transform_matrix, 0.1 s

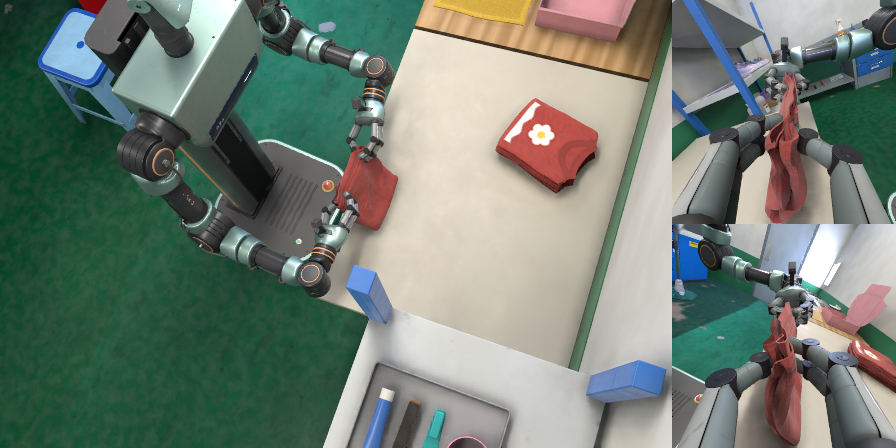R 428 -69 148, -17 97 -19, 87 24 42, 3, tips 0 -11 144, 12 8 145, -12 9 146. L 412 56 147, 24 -96 -12, -89 -16 -43, 3, tips 0 11 144, 12 -9 145, -12 -10 146. Base. Camera 886 -453 1695, -27 19 -94, 88 45 -16
right matrix: -0.456 0.874 -0.167 0.428 0.096 0.235 0.967 -0.069 0.885 0.424 -0.191 0.148; gripper: 0.003; thumb: 0.000 -0.011 0.144; index: 0.012 0.008 0.145; middle: -0.012 0.009 0.146
left matrix: -0.394 -0.888 0.235 0.412 -0.209 -0.163 -0.964 0.056 0.895 -0.429 -0.121 0.147; gripper: 0.003; thumb: 0.000 0.011 0.144; index: 0.012 -0.009 0.145; middle: -0.012 -0.010 0.146
base: 0.000 0.000 0.000

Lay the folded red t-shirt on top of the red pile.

right matrix: -0.345 0.919 -0.190 0.441 0.108 0.240 0.965 -0.067 0.932 0.312 -0.182 0.164; gripper: 0.000; thumb: 0.000 0.011 0.132; index: 0.012 -0.008 0.137; middle: -0.012 -0.007 0.139
left matrix: -0.278 -0.926 0.255 0.424 -0.191 -0.207 -0.960 0.059 0.941 -0.316 -0.119 0.163; gripper: 0.000; thumb: 0.000 -0.010 0.132; index: 0.012 0.007 0.137; middle: -0.012 0.008 0.138
